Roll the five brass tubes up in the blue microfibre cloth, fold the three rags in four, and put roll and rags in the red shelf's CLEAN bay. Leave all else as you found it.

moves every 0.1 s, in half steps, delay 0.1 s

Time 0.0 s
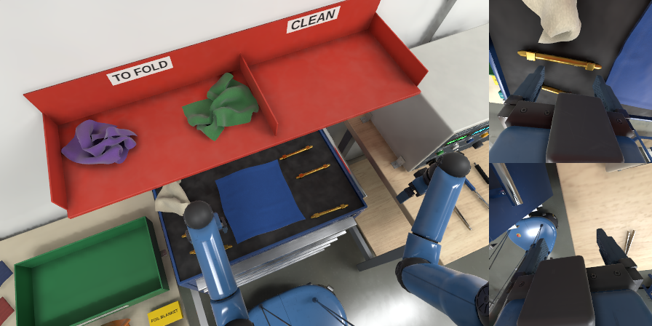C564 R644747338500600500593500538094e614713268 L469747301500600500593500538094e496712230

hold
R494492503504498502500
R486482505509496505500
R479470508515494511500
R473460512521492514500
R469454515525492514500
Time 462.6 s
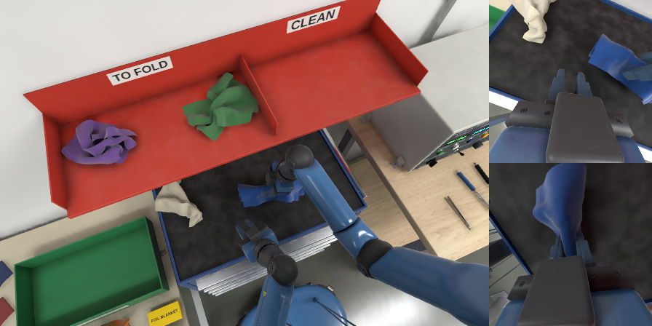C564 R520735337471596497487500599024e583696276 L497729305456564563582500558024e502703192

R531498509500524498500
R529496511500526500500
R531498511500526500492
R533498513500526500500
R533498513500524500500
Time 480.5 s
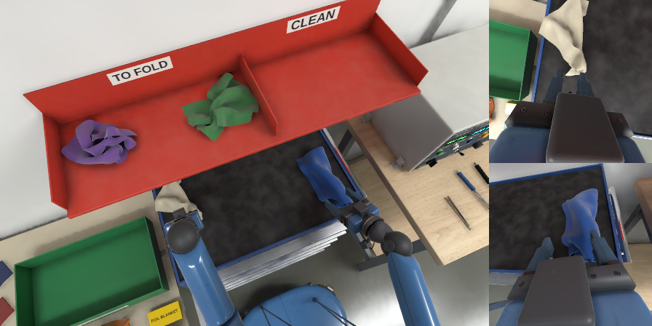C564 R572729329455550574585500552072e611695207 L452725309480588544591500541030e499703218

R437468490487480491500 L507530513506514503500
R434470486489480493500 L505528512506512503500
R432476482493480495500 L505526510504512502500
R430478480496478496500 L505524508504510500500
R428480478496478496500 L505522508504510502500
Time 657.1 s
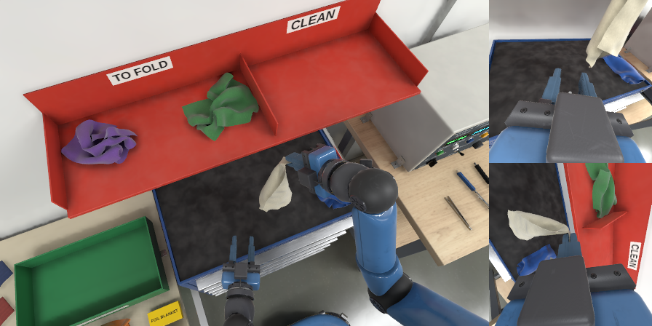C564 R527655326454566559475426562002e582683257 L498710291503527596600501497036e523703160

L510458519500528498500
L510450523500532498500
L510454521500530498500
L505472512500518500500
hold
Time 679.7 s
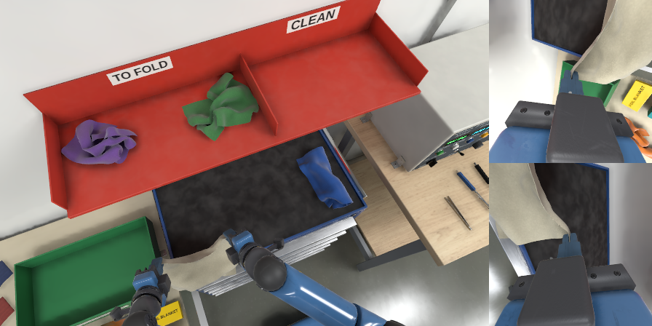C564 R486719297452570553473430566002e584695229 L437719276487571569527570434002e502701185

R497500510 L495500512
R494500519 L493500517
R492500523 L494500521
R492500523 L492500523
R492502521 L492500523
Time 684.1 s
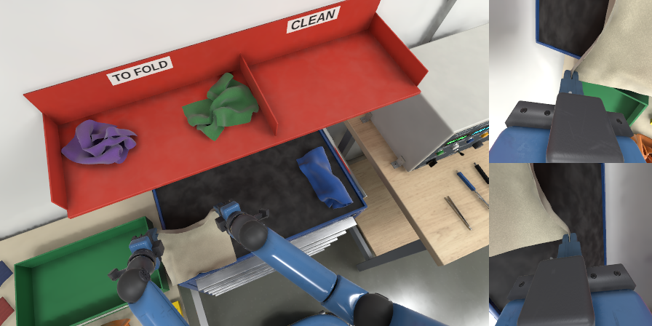C564 R477726319452570553473430566002e572684243 L428726299487571569527570434002e490694201

R515494465 L511494469
R520494456498500500500 L515492461
R520498454500500500500 L518498458
R518504454502500502500 L516504458
R518512456502500502500 L514512457502500502500
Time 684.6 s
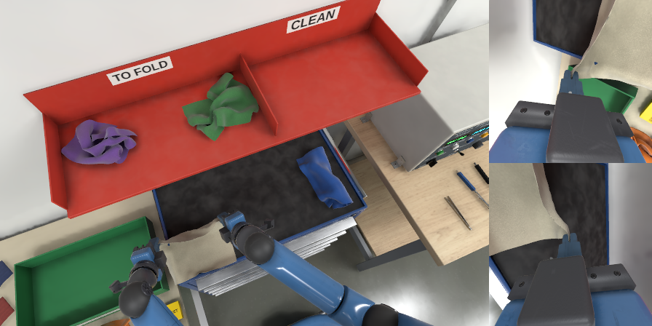C564 R481725310452570553473431567002e577690237 L431725290487571569527570434002e495697194

R518518458502500502500 L514516457504500502500
R514520459504500502500 L514520459504500502500
R515522463504500502500 L513522461504500502500
R513524467504500502500 L511524467504500502500
R511528469 L509528469
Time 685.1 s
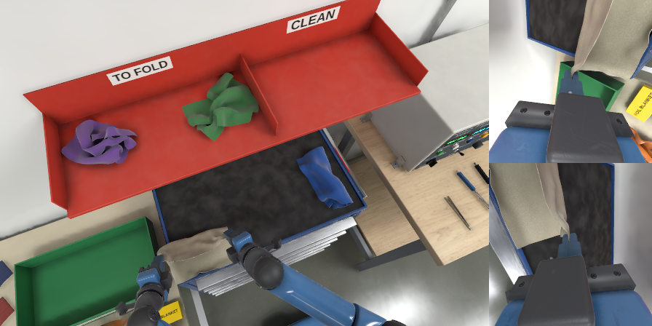C564 R486730298451567555474428564002e585696229 L435730279486569571526572436002e503701185

R512528473502500502500 L507528471502500502500
R512528473504500502500 L507528471504500502500
R512526475 L508526473504500502500
R510524477502500502500 L508524475
R508522479504500502500 L506520479504500502500
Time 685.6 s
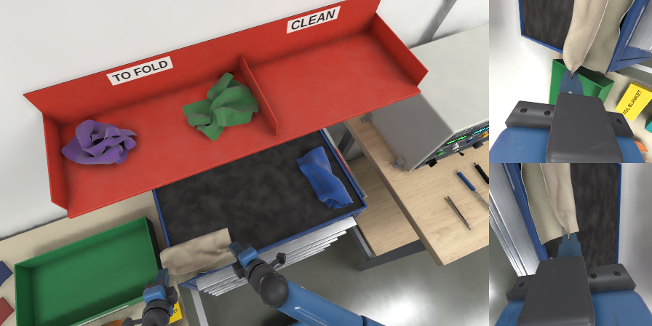C564 R489738290450565557475426562002e591699224 L438738271485566573525574438002e509703178

R508520481 L506520479
R507516483502500502500 L505516484502500502500
R505514488502500502500 L505514488502500502500
L503508494
R502502498
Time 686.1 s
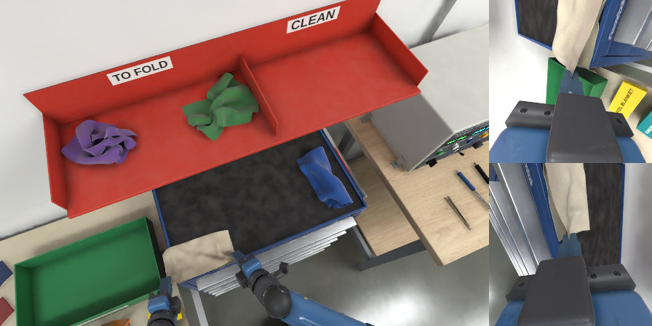C564 R491743285449563559476424560002e595700221 L439743266484564575524576440002e513704175

hold
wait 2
R500498500
hold
R500498500e500508500 L500498500e500508500
R500498500e500518500 Le500518500
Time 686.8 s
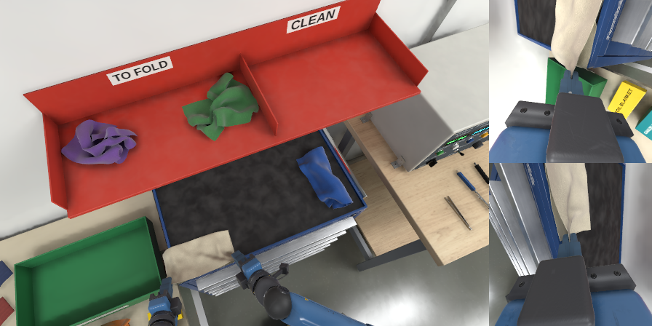C564 R491743285449563559476424560002e595700221 L439743265484564575524577440002e514704174

Re502524500 L500498500e500524500
Re500528500 Le498528500
R500498500e500532500 Le498532502
Re500536500 Le496536502
Re498538500 Le496538502
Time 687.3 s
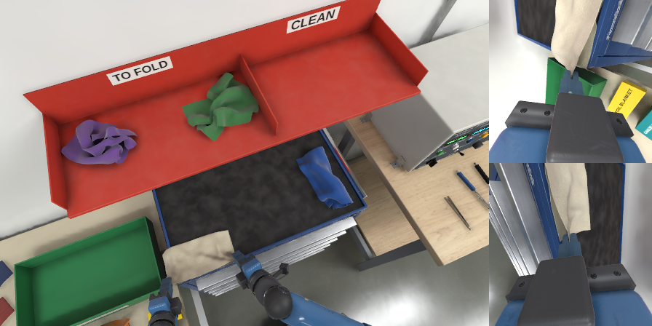C564 R491743285449563559476424560002e595707221 L439743265484564575524576440002e514711174

Re498538500 Le494540503
Re496538502 L500498500e494540505
Re494538503 Le492538505
Re494536503 Le492536505
R500500500e494530503 L500500500e494532505
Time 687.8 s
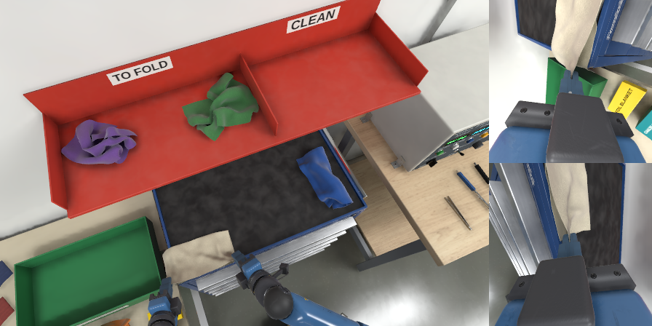C564 R491743285449563559476424560002e594718221 L439743265484564575524576440002e512721175

Re496526502 Le494526505
Re496520502 Le494520503
R500500500
Re498508500 L500500500e498508500
hold
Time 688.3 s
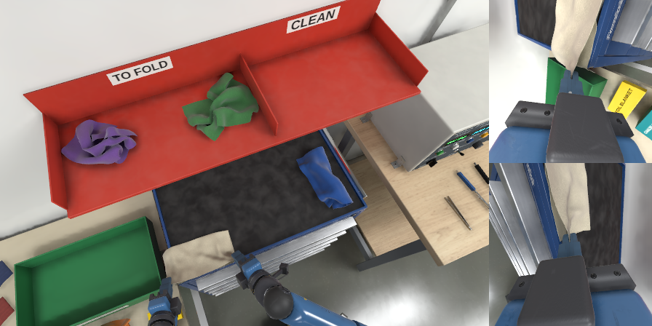C564 R491743285449563559476424560002e593724221 L439743265484564575524576440002e511728176

hold
R500500500
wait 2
R500500500500500500514 L500500500500500500514
R500500500500500500511 L500500500500500500511
hold
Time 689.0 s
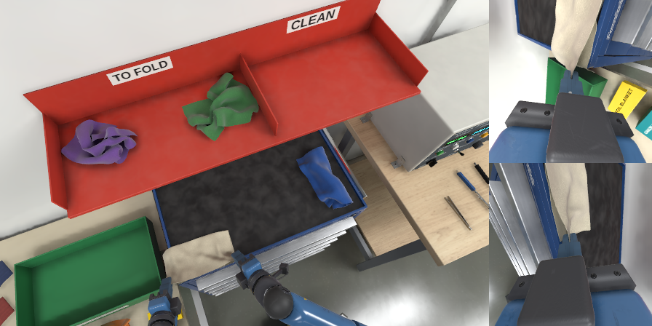C564 R491743285449563559476424560002e593725222 L439743265484564575524576440003e511729176

hold
hold
hold
hold
hold
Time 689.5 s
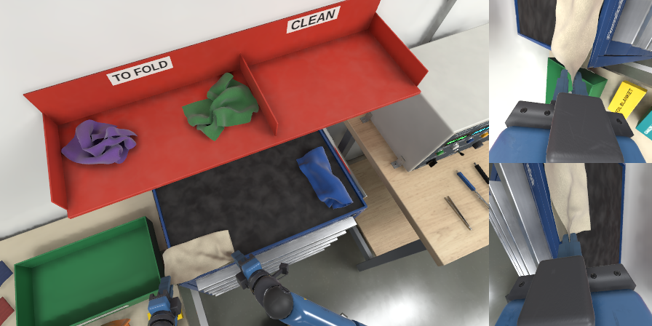C564 R491743285449563559476424560007e593725222 L439743265484564575524576440013e511729176

hold
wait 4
R506496497 L500496496
R510492497 L497492492
R514488495 L495490488
R516484495 L495486486
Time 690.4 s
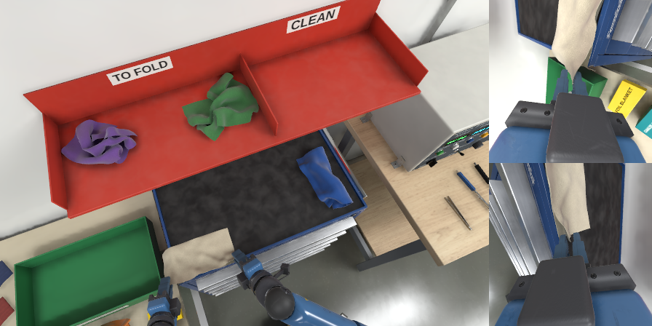C564 R492742285449563559476424560013e594725221 L439742265484564575524576440013e511729176

R518484494 L495484484
R518484494 L493486485
R514488495 L493490489
R510490497 L495492492
hold
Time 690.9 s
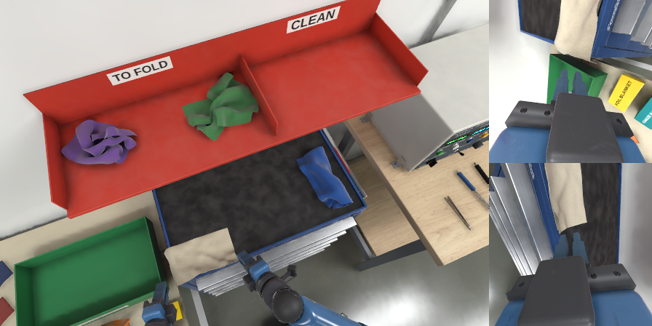C564 R497738283449563559476424560013e597726220 L437739261484564575524577440013e510728176

L500498498
hold
hold
hold
hold
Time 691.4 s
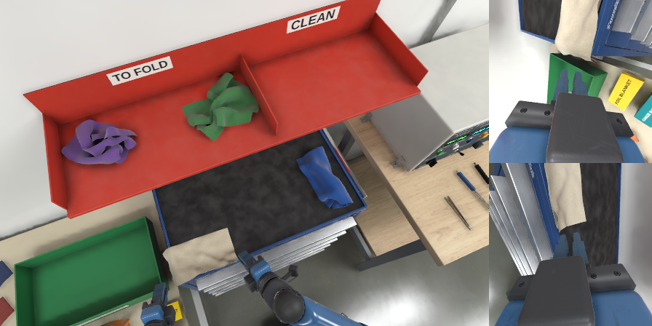C564 R497738283449563559476424560013e597726220 L437738260484564575524576440013e510728176

hold
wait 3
R510494499 L496498496503496492540
R520490500 L490496495507490485540
R530486501 L483496491508486479540
R536482501 L481496490512484473540
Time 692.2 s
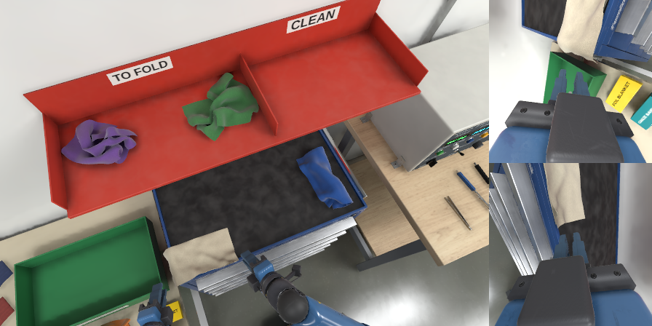C564 R500736283449563559476424560013e599726220 L435738259485562577533576444025e509728176

R538480501 L479494488511482471538
R538482501 L481494488511480471500
R536484503 L485496491509482469500
R535486505 L488498495507482469500
R533488509 L492500499505482467500
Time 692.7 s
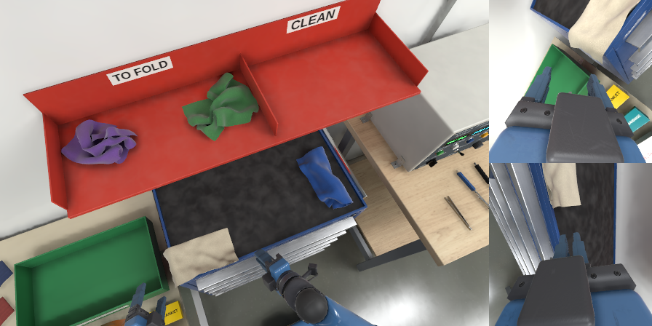C564 R510731284449563559476424560013e605728218 L430737257488558581563567460070e506728177

R531492509498502500500 L494502501505484467500
R531492509 L494502501505484469500
R531492509 L496502500505484467500
R531492509 L498500500503484468500
R531492509498502500500 L496500500503482468500
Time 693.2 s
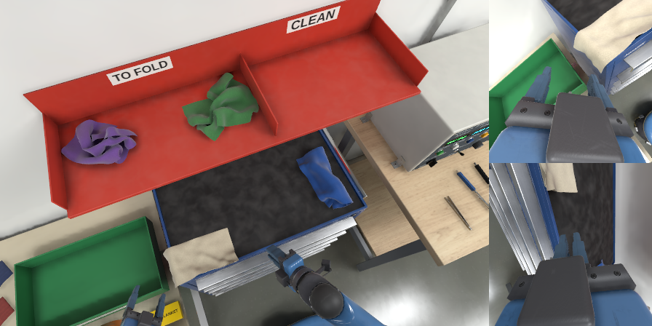C564 R519729286450563559476424561013e610729216 L429737257494557582586545476070e503727178

R531492509 L494502501505482467500
R531492509 L494502501505484467500
R533492509 L496500500503484468500
R531490509498500500500 L496500500503484468500
R531492509498502500500 L496500500505484469500
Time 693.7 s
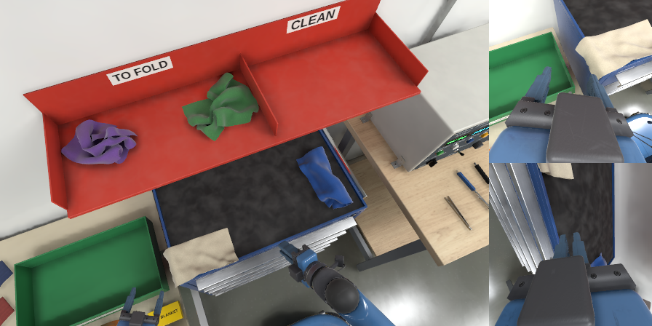C564 R528727289450564558477425562013e614729215 L427738257498555583598516492070e500727178

R531492509 L496502500505484469500
R531494511498502500500 L498504500503486468500
R531494511 L500504500503490466500
R531496511498502502500 L500506502505492463500
R529496511 L500508502503492464500
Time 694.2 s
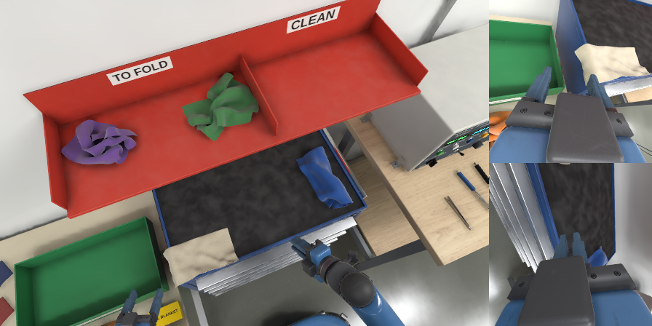C564 R537725292450565558478426564013e617729213 L427739257504551586599484505070e497726179

R529496511498502500500 L502508502503494464500
R529496511 L502506502503494466500
R529496511 L500506500503492466500
R531496513498502502500 L500506500503492464500
R531496513 L500506502503492464500
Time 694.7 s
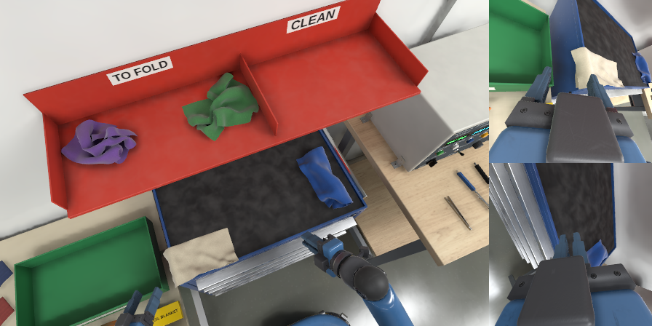C564 R545724295450565558480427565013e619729212 L427741257515545588586451511070e493725179

R529496511498502500500 L500506502503494466500
R529496511498502500500 L502506502505494465500
R529496511498502500500 L502506502505492463500
R529496511498502502500 L502508502503494464500
R531496513498502502500 L504510504501498464500
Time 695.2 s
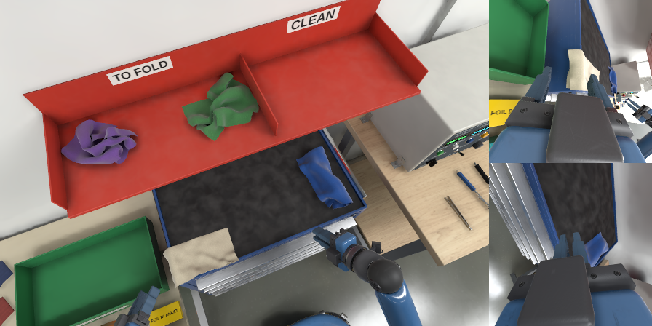C564 R553723299451566557482428567013e620729211 L427743258523535591563424514070e490724180

R531496513498504502500 L507512505499500464500
R529496511498504502500 L509512505499502464500
R529498511496504502500 L509512505501502464500
R529498511496504502500 L509512505501502464500
R529496513498504504500 L509512505501502464500
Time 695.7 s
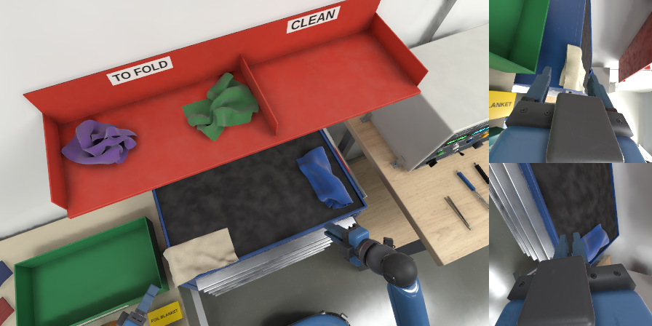C564 R562722302451566557486429569013e620729210 L429746260534525591532406513070e485721182

R529496511498504504500 L509512505499502466500
R525498510498504502500 L506510503499502472500
R519498506 L506508501500500478500
L502504502499500488500
hold
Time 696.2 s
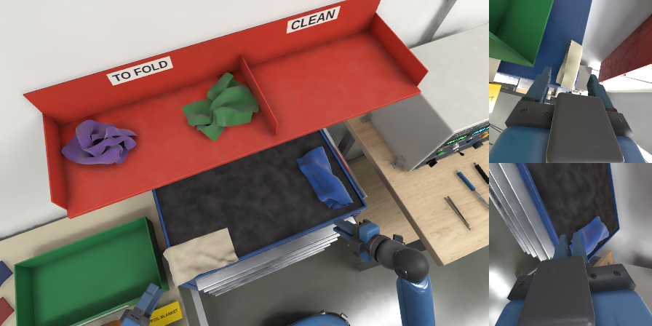C564 R568722305451565557489430571013e620729210 L431749261541514590506401513070e480719183

R500500500
hold
L502500500500500500493
L503500506
L505500516
L508502523
L509504529502500500492
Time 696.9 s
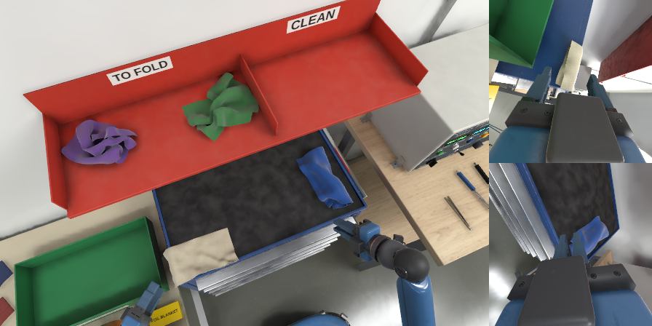C564 R568722305451565557489430571013e620729210 L431749262541514590506401513064e480719184

L509504531
L509502531
L509502529
L510502527
L508502523
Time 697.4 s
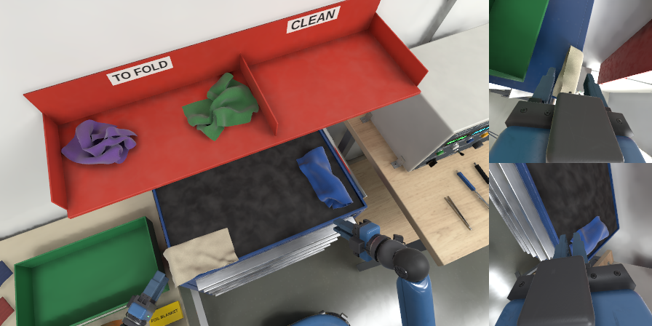C564 R568722305451565557489430571013e620729210 L434750271541513590506401512056e479718188

L510500519
L510498517
L509498515
L507498513
L505500510
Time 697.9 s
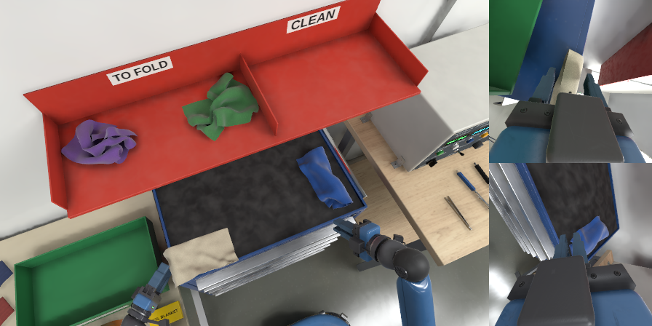C564 R568722305451565557489430571013e620729210 L436750277541514590506401512056e480718190

hold
hold
hold
L500494500
L500490500
L500488500
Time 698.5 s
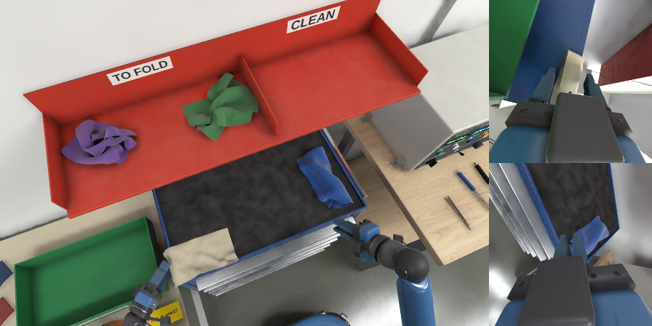C564 R568722305451565557489430571013e620729210 L437750278541514590506401512056e481718190

L500486500
L496484498
L494484497
L492486497
L492488497
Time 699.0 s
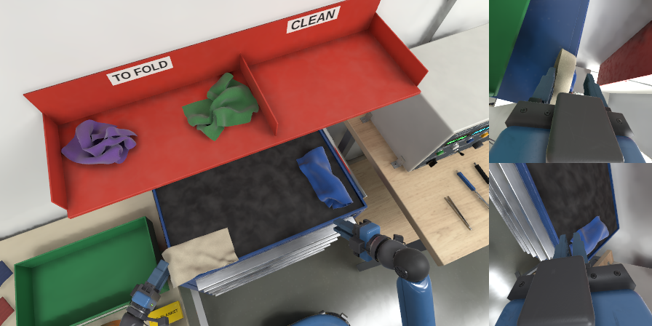C564 R568722305451565557489430571013e620729210 L436746278541514590506401512056e481718190

L490486497
L492486497
L494486497
L496486498
L500486500
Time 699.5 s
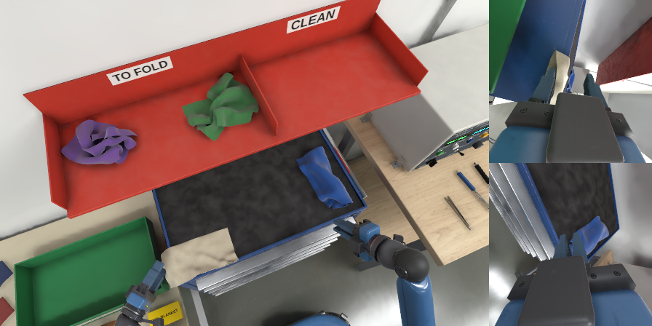C564 R568722305451565557489430571013e620729210 L434743277541514590506401512056e480718189

L506486501
L510490503
L512494505
L512496505
L508498503
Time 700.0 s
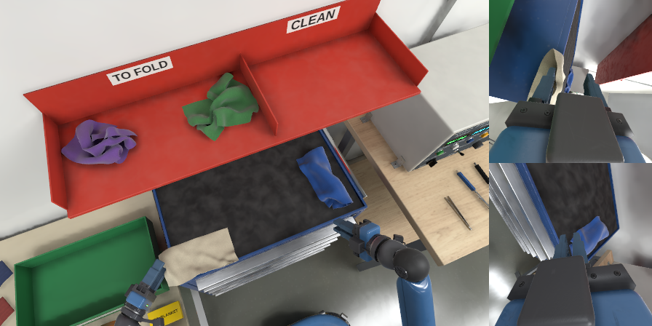C564 R568722305451565557489430571013e620729210 L435740277541514590506401512056e482719189

L504500502
hold
hold
R480502498496498498540 L500500498
R457504494490496497540 L498500498
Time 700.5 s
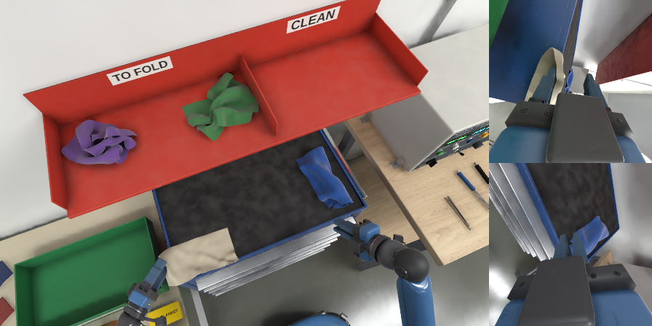C564 R568722305451565557489430571013e620729210 L437740278541514590506401512056e483719189

R437508490486494495540 L496502498
R423510487484494495540 L494504499498502500500
R414510486481492494535 L494504497
R414510484481492494500 L494502497
R416510483483492493500 L494502497
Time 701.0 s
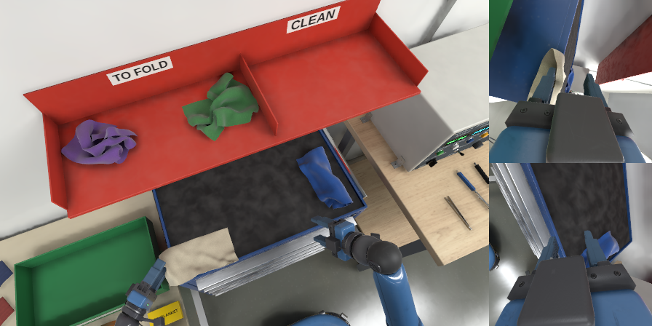C564 R550724302451575545482441579055e613728221 L436740277542514590506401513056e481719189

R418508483483490493500 L494502497
R416508485481490494500 L494502497
R416508485482492496500 L494502499
R418510485482492496500 L496504498
R420510485481492494500 L498506498
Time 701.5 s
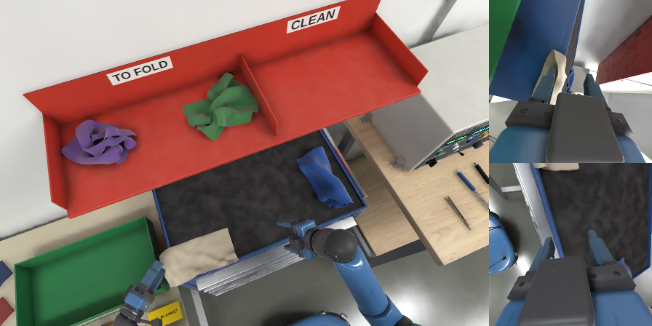C564 R526727298453584528472456586066e598724234 L434741277542514590506401513056e480718190

R423512487482494496500 L498506498
R425514489482496498500 L500508498
R427516490480498498500 L500510500
R427516490480498498500 L500510500
R427516490480498498500 L500508500
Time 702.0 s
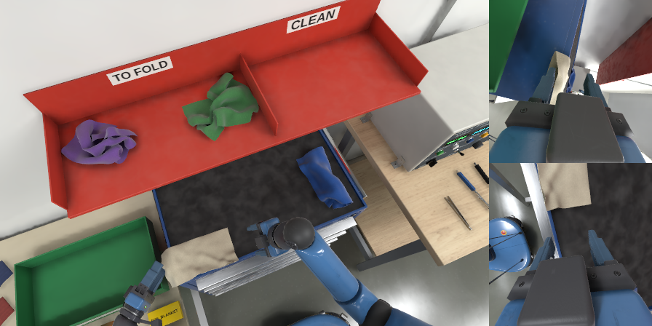C564 R505731294457590509466474591066e583716242 L433743276542514590506401513056e479717190

R427516490480498496500 L500508500
R425516491480496498500 L500508500
R427516488482496498500 L500510500
R435518492484498497500 L502510500
R443520491486498499500 L504512500
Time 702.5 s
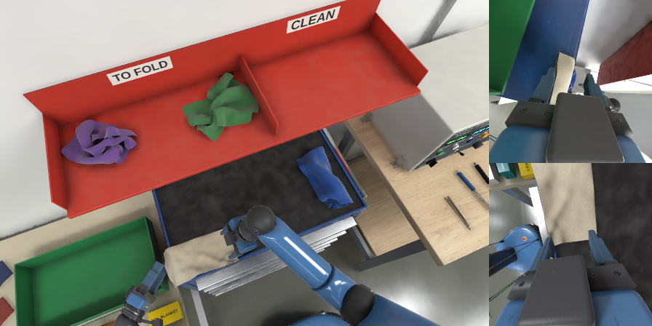C564 R484736291460591490463494593066e568703250 L433746276542514590506401513056e478717190

R455526494492500501500 L504514502
R470530497 L506514501
R480526496 L506512501
R486518497 L506510501
R494510499500500500500
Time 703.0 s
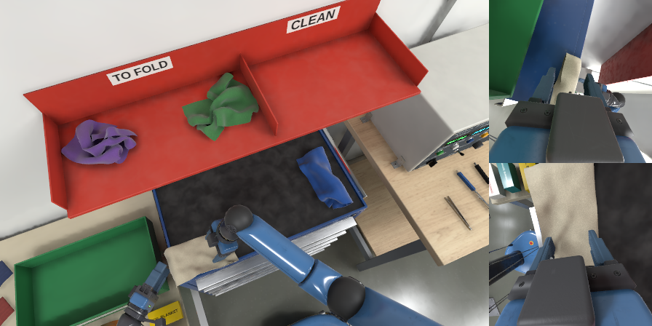C564 R472743289461591484463501593066e560694253 L434750277542514590506401513056e478716191

hold
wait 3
R500500500
R500502500
R500504500
R500506500
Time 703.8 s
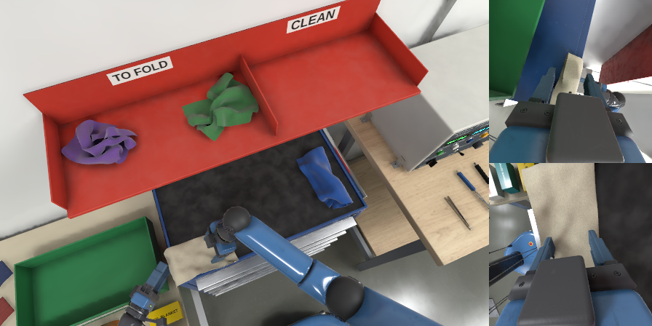C564 R471745289461591484463501593066e560693253 L435751277542514590506401513056e478716191

R502508500
R502508500
R500508500
R500504500
R500502500
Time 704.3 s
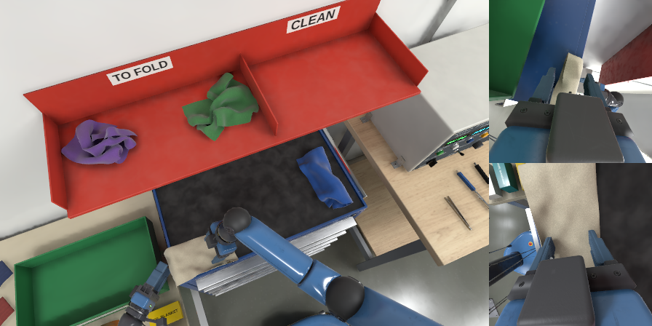C564 R471747289461591484463501593066e560693253 L435751277542514590506401513056e478716191

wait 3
R500504498
R498506498
R498506498500498500500
R500508498
R502508500500500500500
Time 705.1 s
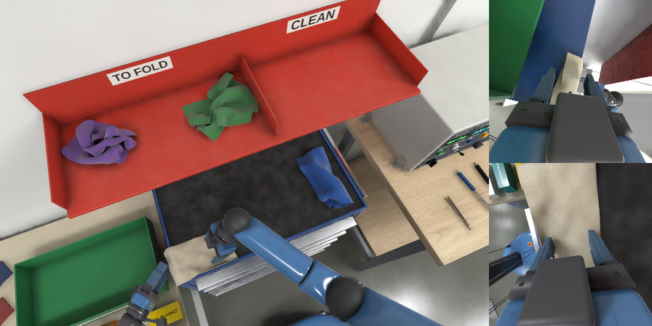C564 R471747289461591484462500592066e559692253 L435750277542514590506401513056e478716191

R506508501
R510510503
R512510505
R512512505
R512512503
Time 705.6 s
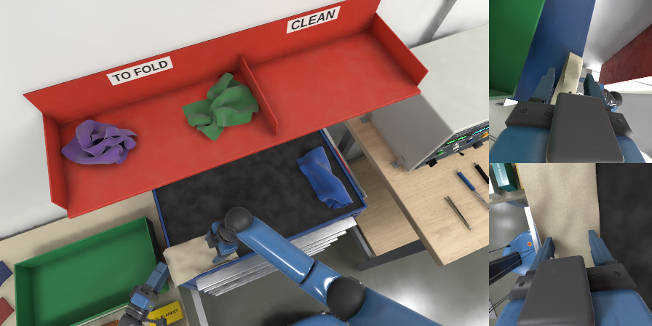C564 R472747290460590484462500592066e561694253 L435751277542514590506401513056e478716191

R512512503
R510512503
hold
hold
hold
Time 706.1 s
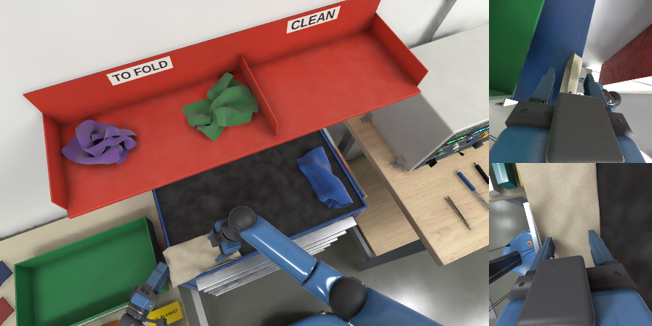C564 R474747290460590484462500593066e562695253 L435750277542514590506401513056e478716191

L502500504
L507498505
L510494505500498500500
L511492507
L509492507
L505490506
